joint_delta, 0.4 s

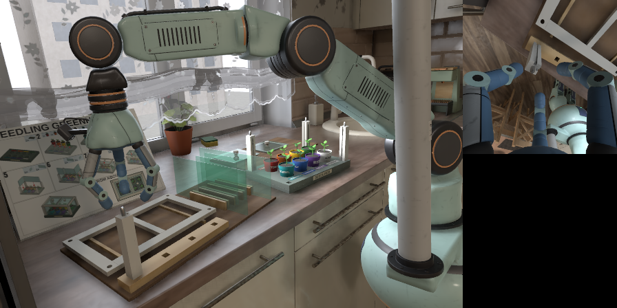R joints -65 45 44 -5 88 147, 279 577 186, 0 0 -100, 15 -99 0, 54, tips 0 -35 147, 31 17 147, -30 18 147. Torso joints 304. Base. Camera -236 773 397, 72 -63 -28, -67 -74 -7

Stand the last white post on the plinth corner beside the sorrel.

R502492581500426509501t500500500i500500500m500500500
